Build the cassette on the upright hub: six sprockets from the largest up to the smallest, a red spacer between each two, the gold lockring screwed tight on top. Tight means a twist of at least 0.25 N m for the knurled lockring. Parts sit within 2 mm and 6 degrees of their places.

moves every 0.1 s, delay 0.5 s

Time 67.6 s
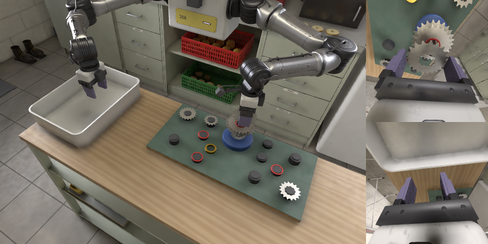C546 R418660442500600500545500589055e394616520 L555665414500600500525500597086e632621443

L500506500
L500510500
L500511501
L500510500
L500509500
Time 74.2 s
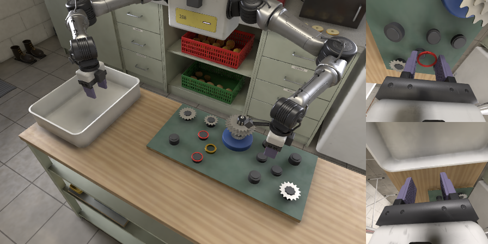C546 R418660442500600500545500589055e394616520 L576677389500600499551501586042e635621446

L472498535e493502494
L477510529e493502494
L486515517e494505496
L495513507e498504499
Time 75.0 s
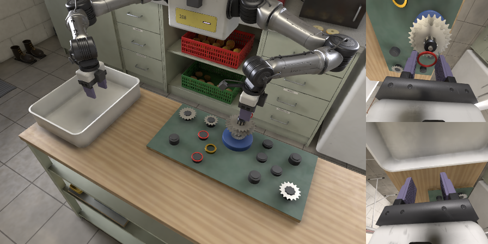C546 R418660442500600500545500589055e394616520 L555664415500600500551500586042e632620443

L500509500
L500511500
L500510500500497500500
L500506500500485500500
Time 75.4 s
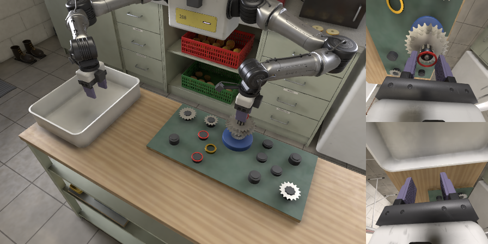C546 R418660442500600500545500589055e394616520 L555666415500600500551500586042e632620443

L500503500500473500500
L500502500500466500500
L500502500500464500500
L500502500500464500500
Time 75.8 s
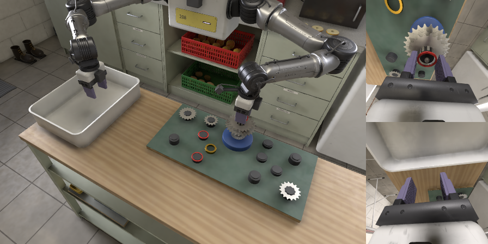C546 R418660442500600500545500589055e394616520 L555670415500600500550500586042e632621443

L500502500500467500500
L500505500500479500500
L500507500500492500500
L500508500
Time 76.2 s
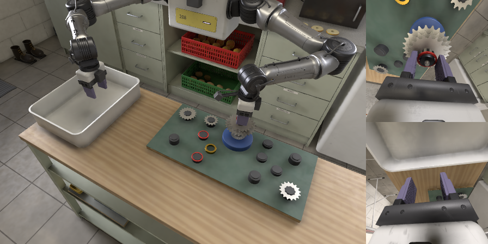C546 R418660442500600500545500589055e394616520 L555671415500600500513500599042e632622443

L500508500
L500505500500500500500
hold
hold
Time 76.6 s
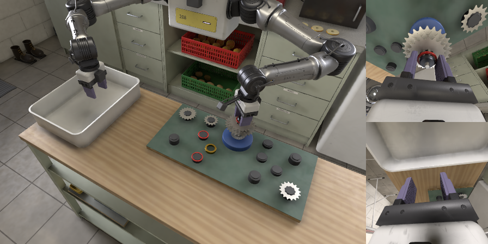C546 R418660442500600500545500589055e394616520 L555673415500600500475500597042e632623444

L500500500500500500540
L500499500500500500540
L500498500500500500540
L500498500500500500540
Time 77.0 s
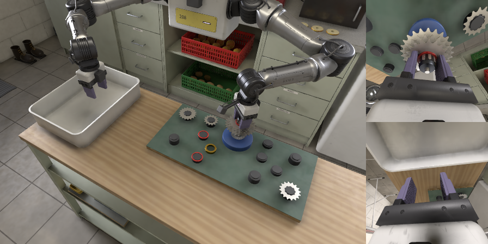C546 R418660442500600500545500589055e394616520 L555675415500600500475500597042e632624444

L500498500500500500540
L500497500500500500540
L500492500500500500536
L498487501
L489480507
L478476515
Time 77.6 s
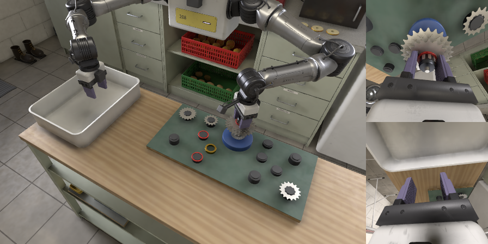C546 R418660442500600500545500589055e394616520 L555674415500600500475500597052e632623444

L466481522
L458491527500499500500e467509479
L454501529e461512478
L455508529
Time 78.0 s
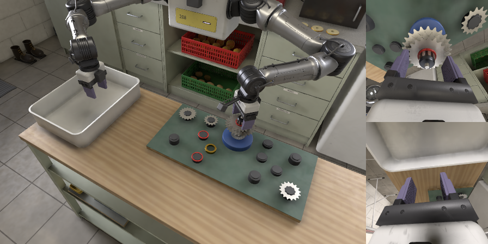C546 R418660442500600500545500589055e394616520 L554670416500600500475500597084e631623443

L457516528
L459523526
L462529525
L464533524
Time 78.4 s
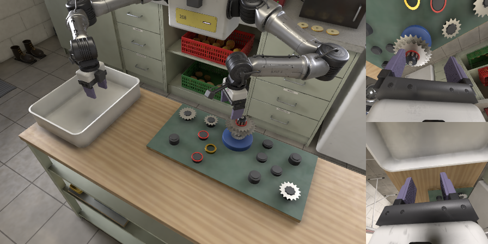C546 R418660442500600500545500589055e394616520 L540664425500600500474500597088e618626435

L467535522500499500500
L470535520
L477528515
L485519510
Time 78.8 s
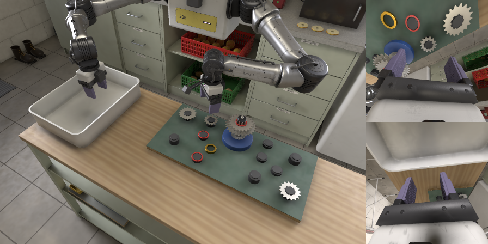C546 R418660442500600500545500589055e394616520 L522671437500600500474500597088e601636429

L493510504
L498503501
hold
hold
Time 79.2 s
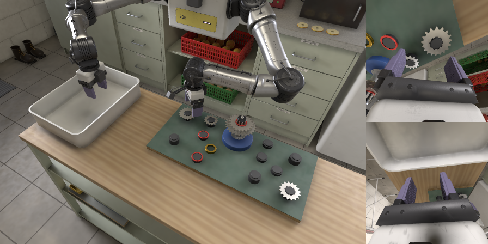C546 R418660442500600500545500589055e394616520 L508686446500600500473500596088e587646430

L500506500
L500512500
L500514501
L500511501
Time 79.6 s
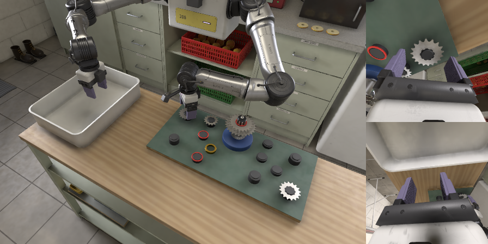C546 R418660442500600500545500589055e394616520 L506690447500600500473500596088e585648430

L500507500
hold
hold
hold
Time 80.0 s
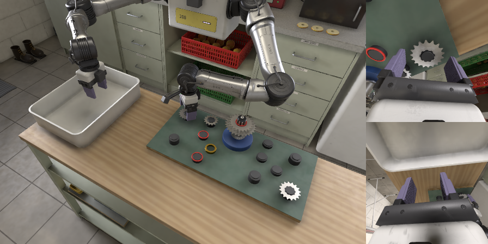C546 R418660442500600500545500589055e394616520 L505693447500600500473500596088e585649431

L500500500500500500475
hold
hold
hold
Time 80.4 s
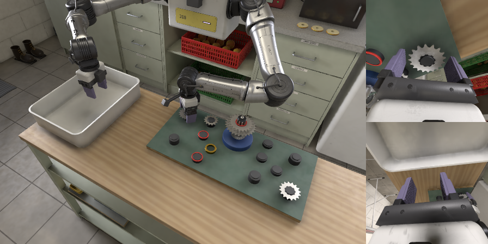C546 R418660442500600500545500589055e394616520 L505695447500600500473500596088e586650432

hold
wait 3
L500496500
L500491500
L506482496500499500500
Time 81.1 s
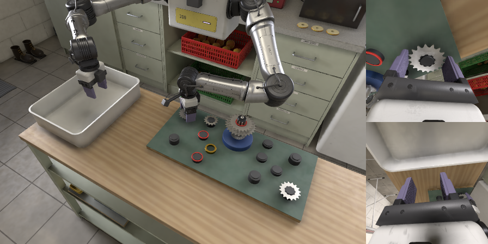C546 R418660442500600500545500589055e394616520 L505695447500600500473500596076e586650432

L517472489500496500500
L526465483500494500500e528475494
L531462480500494500500
L533461478500495500500
L534462478501494500500
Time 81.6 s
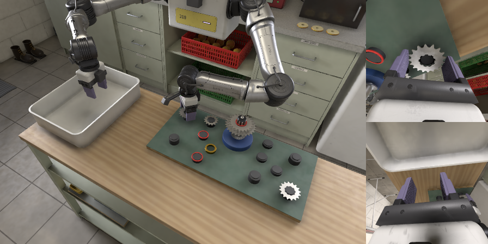C546 R418660442500600500545500589055e394616520 L506691447500600500473500596076e586648431

L536466477501493500500
L539470475500493499500
L541477473500493499500
L544484471500492500500
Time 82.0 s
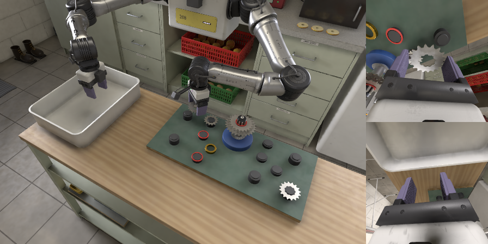C546 R418660442500600500545500589055e394616520 L518676439500600499465500594076e599638430

L545494470500491500500
L544503471500492500500
L536510477500494500500
L523515485499495499500
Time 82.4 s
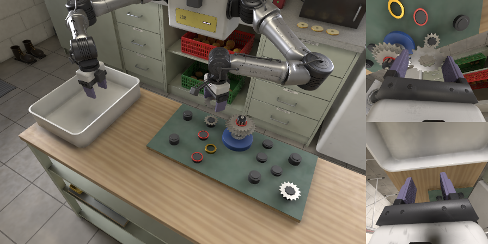C546 R418660442500600500545500589055e394616520 L534663429500600500456500590076e615628433

L511514493499496499500
hold
L500502499500499500500
L500500500
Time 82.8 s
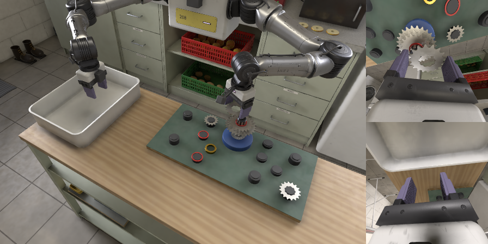C546 R418660442500600500545500589055e394616520 L552663417499600501446499584076e630622442

hold
L500502500
L500508500
L500511500
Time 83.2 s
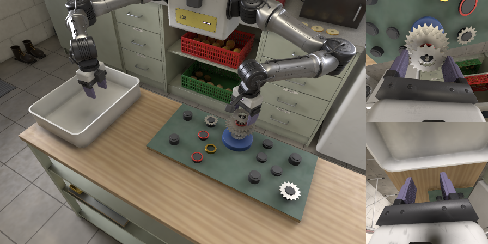C546 R418660442500600500545500589055e394616520 L555667415500600500443500582076e632622443

L500509500
L500507500
L500507500
L500509500
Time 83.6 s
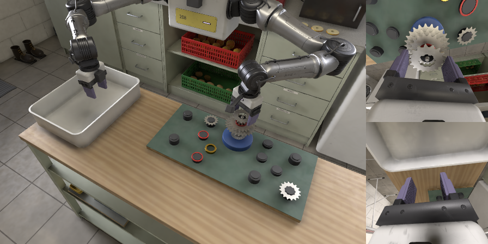C546 R418660442500600500545500589055e394616520 L555668415500600500443500582076e632623443

L500510500
L500508500
hold
hold
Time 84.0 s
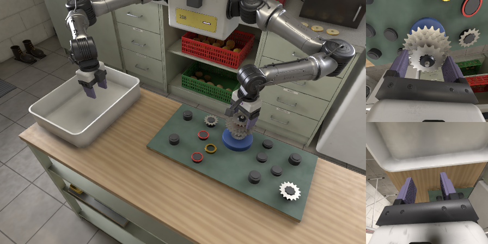C546 R418660442500600500545500589055e394616520 L555672415500600500443500582076e631624444

hold
L500500500500500500510
L500500500500500500508
hold
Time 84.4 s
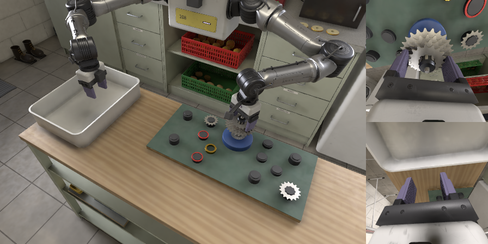C546 R418660442500600500545500589055e394616520 L555675415500600500443500582076e631625444

hold
L500497500
L500491500
L495481501500497500500
L485471502500491500500e489494490
L471470503500488500500
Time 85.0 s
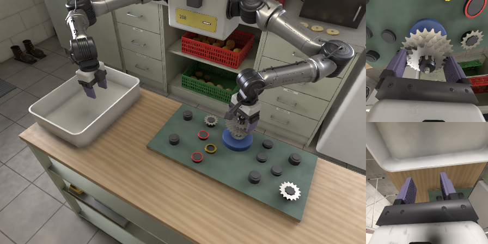C546 R418660442500600500545500589055e394616520 L555675415500600500443500582084e631625444

L457479504500488500500
L449494506500487500500
L447507507500485500500
L454523506500484500500
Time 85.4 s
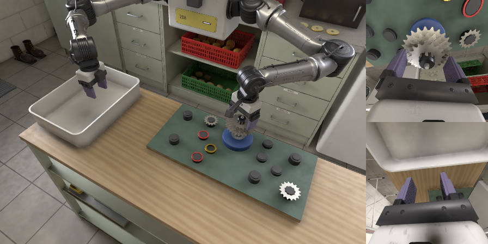C546 R418660442500600500545500589055e394616520 L554670416500600500440500580084e630623442

L465538504500485500500
L477547503500486501500
L487552502500488501500
L494547501500491500500
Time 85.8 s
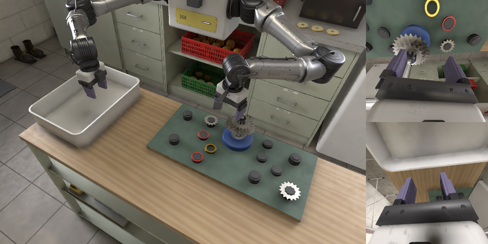C546 R418660442500600500545500589055e394616520 L536663418500600500426500567084e613628432

L498535500500494500500e497512504
L500521500499496500500
L501509500
hold
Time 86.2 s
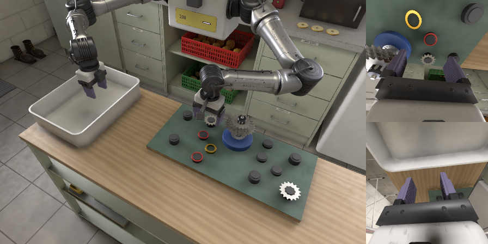C546 R418660442500600500545500589055e394616520 L522679419500600500413500550084e602639431

L500500500
hold
L500503500500500500470
L500509500
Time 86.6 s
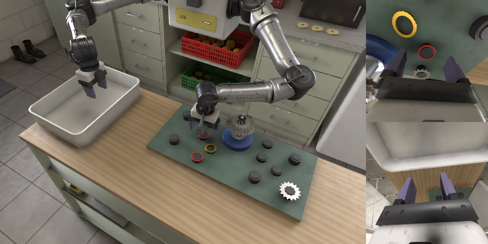C546 R418660442500600500545500589055e394616520 L521692419500600500409500542084e601642432

L500513501
L500513501
L500509500
hold
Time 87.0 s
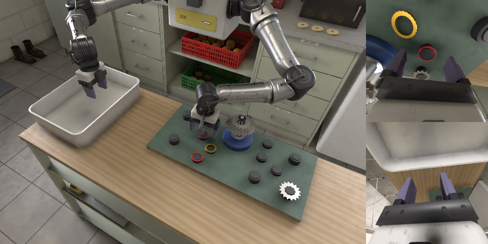C546 R418660442500600500545500589055e394616520 L521692419500600499409500542084e601642432

hold
hold
hold
hold
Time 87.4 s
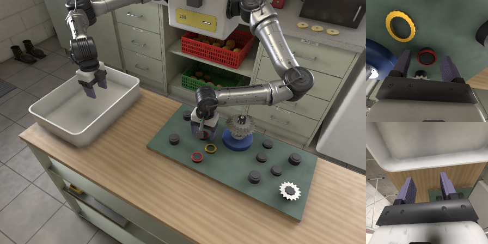C546 R418660442500600500545500589055e394616520 L521697420500600500409500542059e601645433

L500500500500500500475
hold
hold
hold
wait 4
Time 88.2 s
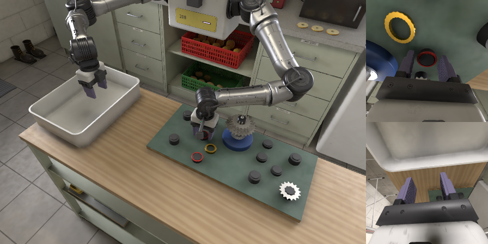C546 R418660442500600500545500589055e394616520 L521697420500600500409500542048e601645433

L500497500
L500491500
L503481499
L508469498
L514460498
L518456498
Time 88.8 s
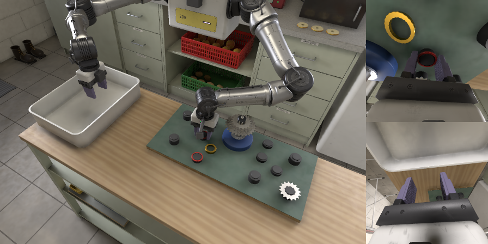C546 R418660442500600500545500589055e394616520 L521697420500600500409500542041e601645433

L521455497
L524457497
L530462496
L537470495
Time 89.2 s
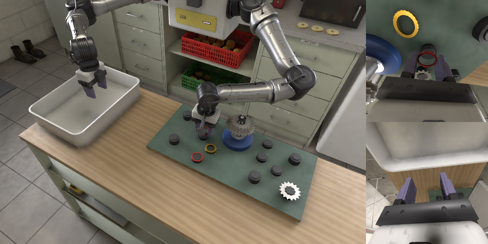C546 R418660442500600500545500589055e394616520 L523687419500600499409500542041e605639432

L543481495
L545495495
L538505495
L525511497
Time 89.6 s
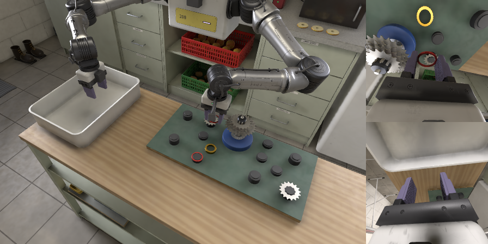C546 R418660442500600500545500589055e394616520 L532669418500600499409500542041e614630433

L512510498
L504505499
hold
hold
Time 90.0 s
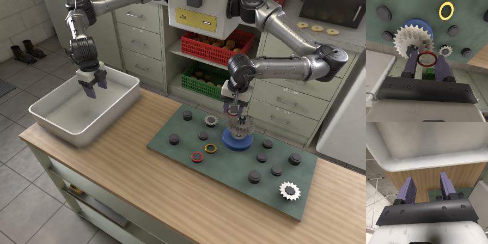C546 R418660442500600500545500589055e394616520 L550663416500600500409500542041e629623441

L500505501
L500509501
L500511501
L500509500500503500500
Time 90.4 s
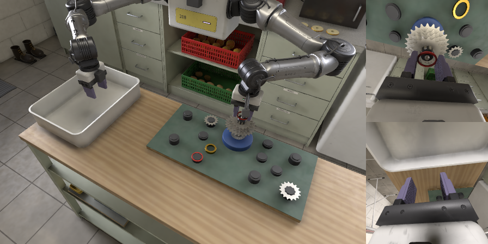C546 R418660442500600500545500589055e394616520 L555666415500600500409500542041e631623443

L500506500500515500500
L500504500500528500500
L500502500500534500500e500496499
L500502500500535500500
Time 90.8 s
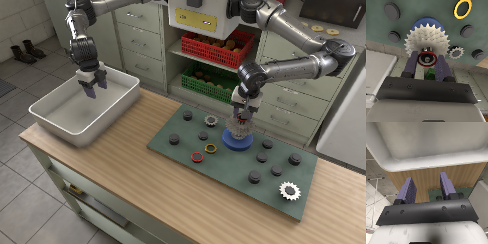C546 R418660442500600500545500589055e394616520 L555669416500600500409501542041e632624444

L500501500500535500500
L500502500501533500500
L500505500500522500500
L500508500
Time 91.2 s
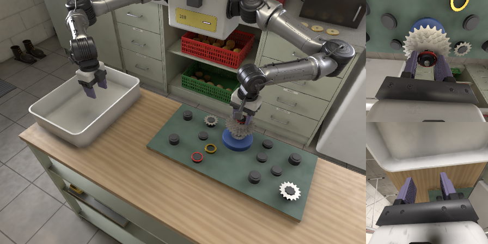C546 R418660442500600500545500589055e394616520 L555671416500600500428501570041e632623444

L500506500500501500500
hold
hold
hold
